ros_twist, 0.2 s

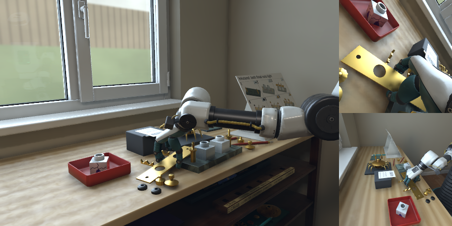R 644 -264 17, -6 -12 -99, 94 -33 -2, 44, tips 15 17 124, 24 77 125, 6 74 125, -10 40 65, -21 40 59. Base. Camera 399 493 317, 30 -94 -18, -95 -30 -2

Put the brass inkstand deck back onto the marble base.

twist: {linear: {x: 0.000, y: 0.000, z: 0.000}, angular: {x: 0.00, y: 0.00, z: 0.00}}
gripper: {position: 0.015}
thumb: {thumb_x: 0.003, thumb_y: 0.049, thumb_z: -0.011}
index: {index_x: -0.005, index_y: -0.022, index_z: -0.003}
middle: {middle_x: 0.000, middle_y: -0.021, middle_z: -0.005}
ring: {ring_x: 0.000, ring_y: 0.000, ring_z: -0.005}
little: {little_x: -0.001, little_y: 0.000, little_z: -0.008}
cmd_vel: {linear: {x: 0.000, y: 0.000}, angular: {z: 0.00}}
